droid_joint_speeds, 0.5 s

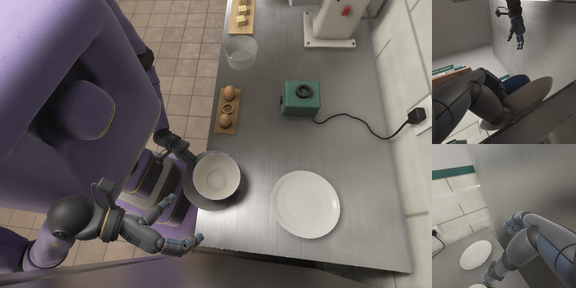R joints 5 18 -28 141 -7 -77 89, 413 -114 1184, 48 65 -59, 83 -56 5, 83, tips 17 -11 104, 26 92 107, 7 92 107. L joints -1 16 -62 67 -132 -71 146, 324 61 933, 92 -29 -26, -25 8 -96, 0, tips 17 -11 107, 26 -27 81, 7 -27 81. Torso joints 538. Camera 539 -118 1681, -22 34 -92, 93 36 -10

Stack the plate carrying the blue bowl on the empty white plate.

[0.00, 0.00, 0.00, 0.00, 0.00, 0.00, 0.00, 0.00, 0.000, 0.000, 0.000, 0.000, 0.000, 0.000, 0.000, 0.000, 0.000, -0.07, 0.06, 0.07, 0.22, -0.04, 0.10, -0.07, 1.00, 0.003, -0.001, 0.000, 0.000, 0.004, -0.002, 0.000, 0.000, 0.000, 0.000]
